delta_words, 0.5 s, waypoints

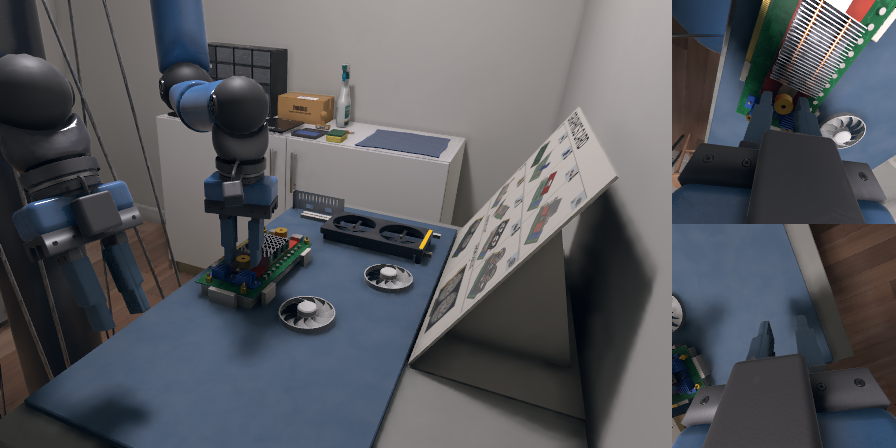R -203 284 397, 39 89 -26, -56 0 -83, 28. L -120 338 629, 0 100 0, 99 0 -12, 28. Base. Camera 1253, 2 41 91, 100 -6 0

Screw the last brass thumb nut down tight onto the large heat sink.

L right 0 tipaway 0 close 18 B500500500
